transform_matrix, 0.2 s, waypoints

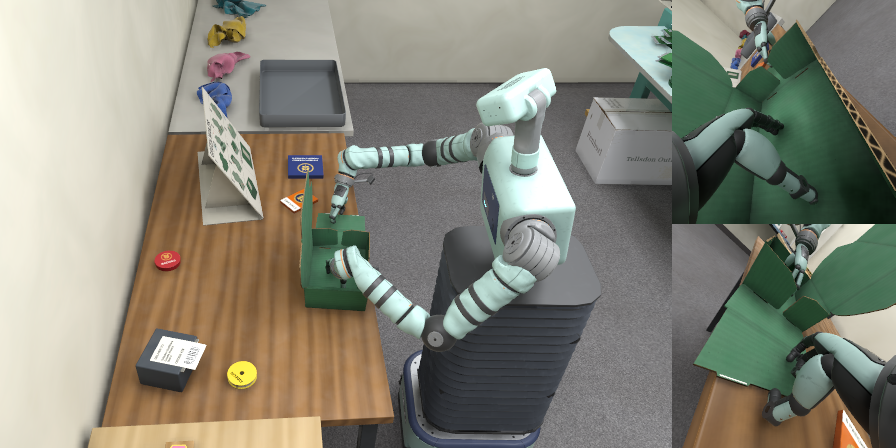R 494 -272 1, 6 12 -99, 42 90 13, 29, tips 12 11 91, 13 68 92, 6 37 62. L 497 24 13, 1 -1 -100, -34 94 -2, 81, tips 12 10 103, 18 -90 104, 4 -90 104. Base. Camera 563 1271 1292, -3 -76 -65, -100 1 4
right matrix: -0.907 0.417 0.057 0.494 0.421 0.899 0.118 -0.272 -0.002 0.131 -0.991 0.001; gripper: 0.029; thumb: 0.012 0.011 0.091; index: 0.013 0.068 0.092; middle: 0.006 0.037 0.062
left matrix: -0.941 -0.337 0.015 0.497 -0.337 0.941 -0.012 0.024 -0.010 -0.016 -1.000 0.013; gripper: 0.081; thumb: 0.012 0.010 0.103; index: 0.018 -0.090 0.104; middle: 0.004 -0.090 0.104
base: 0.000 0.000 0.000

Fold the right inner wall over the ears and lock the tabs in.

right matrix: -0.907 0.418 0.056 0.495 0.421 0.899 0.121 -0.269 0.000 0.133 -0.991 0.007; thumb: 0.013 0.011 0.091; middle: 0.005 0.036 0.063
left matrix: -0.941 -0.337 0.005 0.497 -0.337 0.941 0.001 0.024 -0.005 -0.001 -1.000 0.008; thumb: 0.013 0.011 0.104; middle: 0.004 -0.090 0.105
